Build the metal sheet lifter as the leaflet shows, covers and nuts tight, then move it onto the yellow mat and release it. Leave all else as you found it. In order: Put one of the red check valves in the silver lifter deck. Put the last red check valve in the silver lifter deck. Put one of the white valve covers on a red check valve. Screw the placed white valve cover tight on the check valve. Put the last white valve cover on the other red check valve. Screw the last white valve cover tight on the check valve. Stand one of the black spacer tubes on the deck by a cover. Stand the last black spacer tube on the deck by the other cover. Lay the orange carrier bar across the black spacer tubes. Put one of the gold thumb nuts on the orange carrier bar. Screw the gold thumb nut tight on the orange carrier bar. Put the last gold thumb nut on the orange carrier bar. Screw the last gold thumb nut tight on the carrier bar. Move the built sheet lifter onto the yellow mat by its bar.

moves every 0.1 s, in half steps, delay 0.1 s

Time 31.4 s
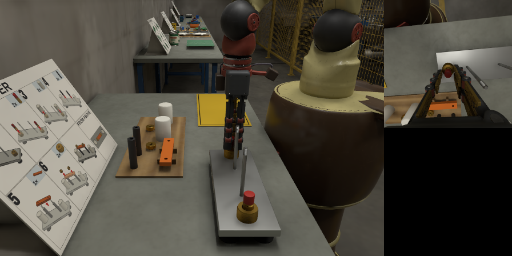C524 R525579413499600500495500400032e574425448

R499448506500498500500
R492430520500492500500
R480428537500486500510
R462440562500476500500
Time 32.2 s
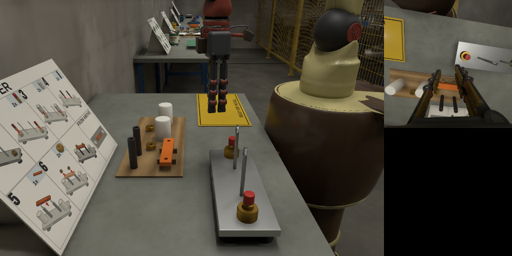C524 R512560432500600499522499402043e582418461

R440496599502462502517
R440502597502460502500
R440506597502460502505
R440510599500462502500
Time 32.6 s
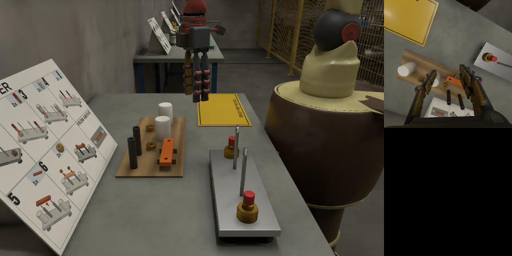C524 R499560452500600499549499413065e576419466

R440514599500462502500
R440518597502462502500
R441524595502462502500
R445534592502464502500
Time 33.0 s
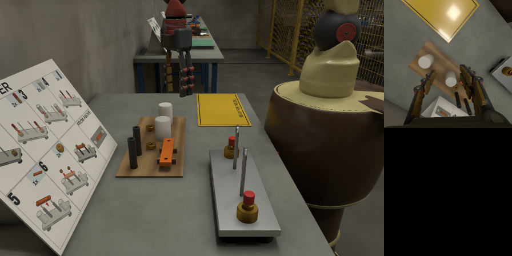C524 R486563472500600498571499429068e565423472

R449542583502468502500
R464544561502476502500
R479540535503486503500
R493524514503494503500
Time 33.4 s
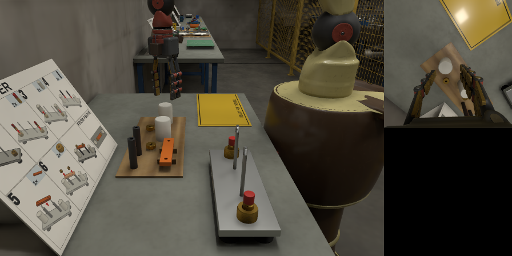C524 R477572487501600498584498445068e552430479

hold
hold
hold
hold
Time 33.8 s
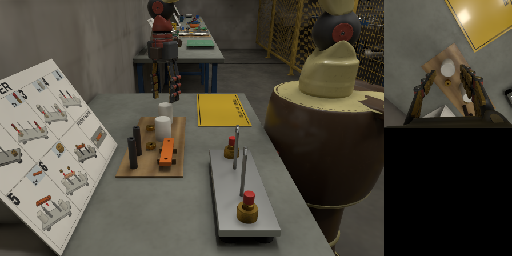C524 R476574488500600499584500447068e550431480

hold
hold
R503498497
hold
hold
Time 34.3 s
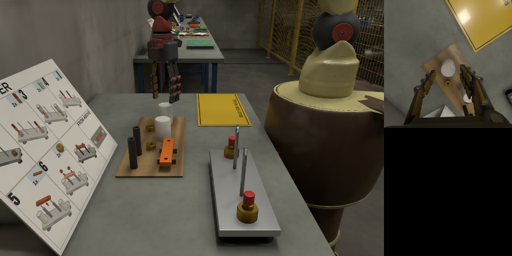C524 R476574488500600499584500446068e550432479

hold
R502516500500500500496
R502536500500500500493
R502542500
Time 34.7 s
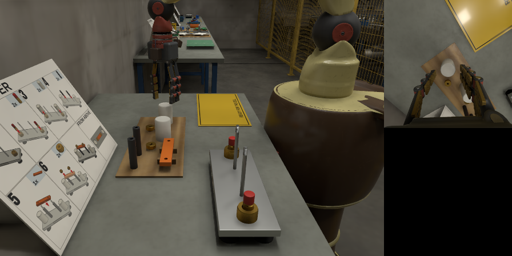C524 R476575488499600500584500447068e549432480

R502532500
R504518499
hold
R504496499
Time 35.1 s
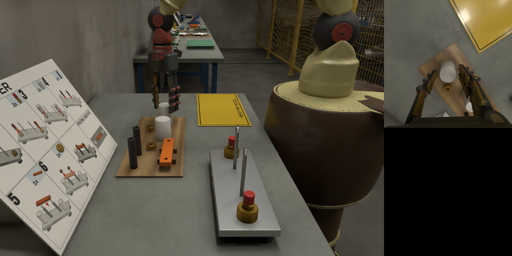C524 R476583488500600499584500447061e545436480

R504496499500500500479
hold
hold
Re488494503
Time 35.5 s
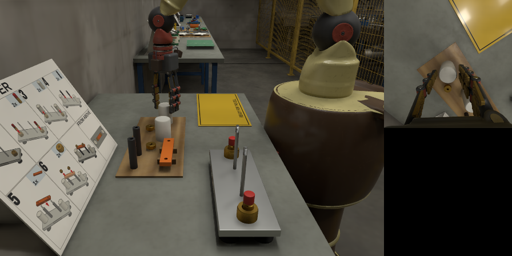C524 R476583488500600499584500447060e545436480

hold
hold
hold
hold
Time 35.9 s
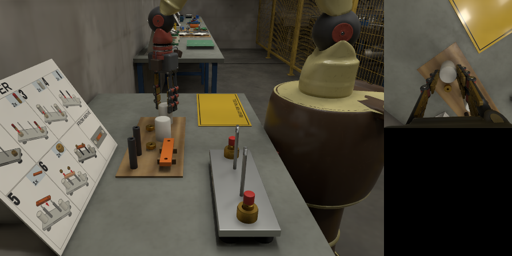C524 R476583488500600499584500447047e545435480

R502496500500500500490
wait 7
R504496499
hold
R504496499
hold
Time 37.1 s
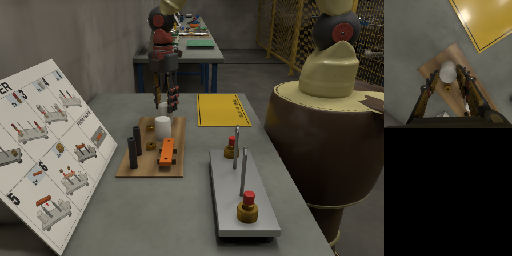C524 R476583488500600499584500447047e545435480

hold
R503474497500498500500
R507448492500492500500
R519426473500476500500
R533420454500456500500
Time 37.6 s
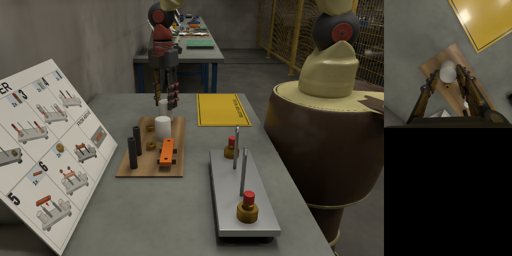C524 R476578488500600499586500449047e548433480

R543424433498438500500
R550436421498426500500
R555450414498418498500
R558456411500414498500
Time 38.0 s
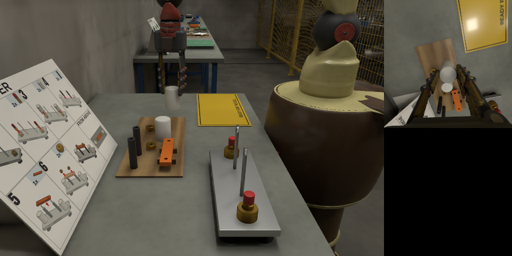C524 R484564475499600499599501487047e562424474

R560464409498412498500
R562470409498410498500
R561474407498410498500
R561478407498410498500
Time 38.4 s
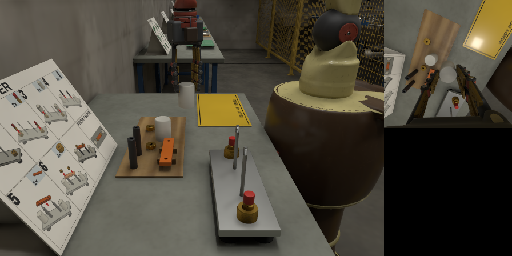C524 R497556456500600500587500549047e575419468

R561484407497408497500
R561488407497408497500
R561494407498408498500e520492479
R561498407496408499500e516494478
